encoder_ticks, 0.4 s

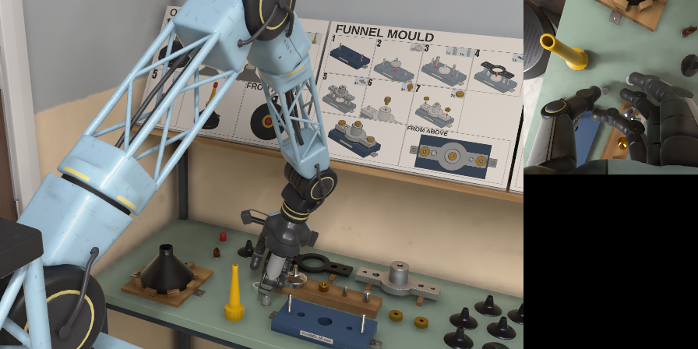R joints 14 43 8 106 24 35 -50, 705 4 885, 2 33 -95, 92 36 14, 32, tips 0 -29 176, 30 39 178, 0 26 178, -30 -22 155. Torso joints 540. Camera -384 -530 1607, 83 42 -37, 46 -88 3
2206,2535,2139,3255,2319,2451,1477,32,0,-29,176,30,39,178,0,26,178,-30,-22,155,540

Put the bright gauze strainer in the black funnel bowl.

2207,2537,2140,3257,2319,2448,1474,32,0,-29,176,30,38,178,0,26,177,-30,-25,144,539
